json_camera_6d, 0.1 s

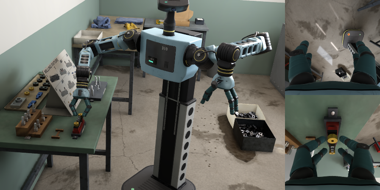R -328 98 1646, -6 100 -7, 100 6 0, 32, tips 18 -24 131, 19 24 131, -19 23 131, -19 -22 131. L 314 40 1279, -5 91 42, -76 -31 57, 112, tips 19 66 131, 19 -66 131, -19 -66 131, -19 66 131. Base. Camera 867, 5 -91 -41
{"right": {"position": [-0.328, 0.098, 1.646], "rotation": [-0.003, 0.074, 0.997, 0.998, 0.057, -0.001], "gripper": 0.032, "thumb": [0.018, -0.024, 0.131], "index": [0.019, 0.024, 0.131], "middle": [-0.019, 0.023, 0.131], "ring": [-0.019, -0.022, 0.131]}, "left": {"position": [0.314, 0.040, 1.279], "rotation": [-0.643, 0.287, -0.710, -0.764, -0.305, 0.569], "gripper": 0.112, "thumb": [0.019, 0.066, 0.131], "index": [0.019, -0.066, 0.131], "middle": [-0.019, -0.066, 0.131], "ring": [-0.019, 0.066, 0.131]}, "base": [0.000, 0.000, 0.000]}

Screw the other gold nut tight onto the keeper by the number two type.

{"right": {"position": [-0.324, 0.099, 1.646], "rotation": [-0.245, 0.072, 0.967, 0.967, -0.059, 0.249], "gripper": 0.030, "thumb": [0.018, -0.023, 0.131], "index": [0.019, 0.023, 0.131], "middle": [-0.019, 0.023, 0.131], "ring": [-0.019, -0.023, 0.132]}, "left": {"position": [0.313, 0.040, 1.279], "rotation": [-0.643, 0.288, -0.710, -0.764, -0.305, 0.569], "gripper": 0.112, "thumb": [0.019, 0.066, 0.131], "index": [0.019, -0.066, 0.131], "middle": [-0.019, -0.066, 0.131], "ring": [-0.019, 0.066, 0.131]}, "base": [0.000, 0.000, 0.000]}
